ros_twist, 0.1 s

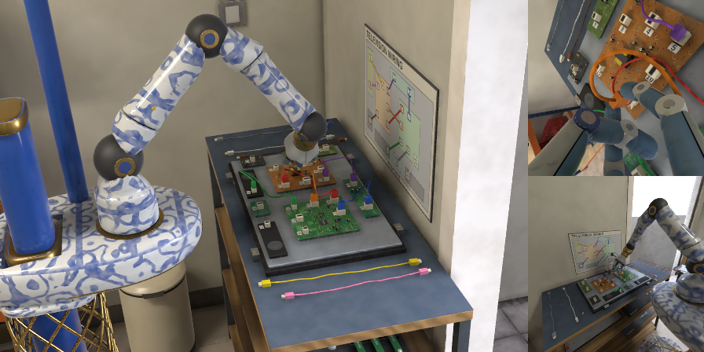R 513 180 131, 0 72 -69, -2 -69 -72, 24, tips 0 29 103, 15 5 149, -14 4 149. Base. Camera 109 -1515 1053, 16 86 -49, 97 -22 -6

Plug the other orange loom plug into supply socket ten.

twist: {linear: {x: -0.004, y: 0.033, z: -0.080}, angular: {x: 0.09, y: 0.02, z: 0.02}}
gripper: {position: 0.009}
thumb: {thumb_x: 0.000, thumb_y: 0.000, thumb_z: 0.000}
index: {index_x: 0.000, index_y: 0.000, index_z: 0.000}
middle: {middle_x: 0.000, middle_y: 0.000, middle_z: 0.000}
cmd_vel: {linear: {x: 0.000, y: 0.000}, angular: {z: 0.00}}
